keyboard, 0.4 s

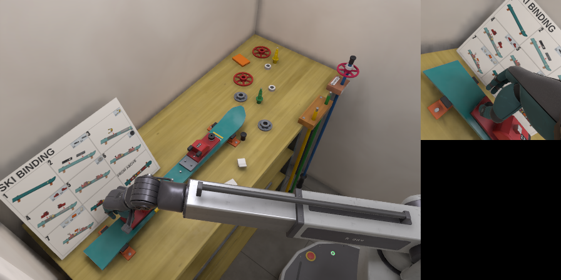R -266 939 438, 1 100 0, -92 0 39, 36, tips 18 20 123, 24 72 123, 7 72 123, -8 32 78, -18 32 70. Base. Camera 1019, 0 79 61, 100 0 0

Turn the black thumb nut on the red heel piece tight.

> d16 r8 w1 q19 x19 thumb -2 1 -1
